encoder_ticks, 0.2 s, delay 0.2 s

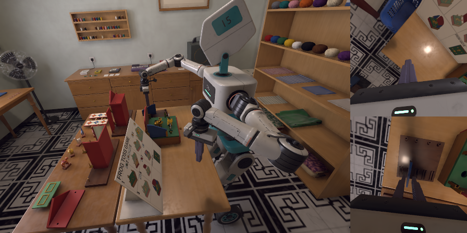R joints 112 53 -124 77 -74 78 15, 524 -406 117, 0 0 -100, -6 100 0, 22. L joints 111 87 -92 135 -76 102 -81, 290 341 194, 0 0 -100, 76 -64 0, 0. Torso joints 326. Base. Camera 450 860 759, -10 -84 -53, -99 15 -5
3321,2654,640,2927,1209,2934,2219,22,3313,3036,997,3580,1186,3213,1129,0,326,0,0,2048

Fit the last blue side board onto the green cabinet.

3261,2650,637,2922,1194,2874,2222,22,3313,3036,997,3580,1186,3213,1128,0,326,0,0,2048
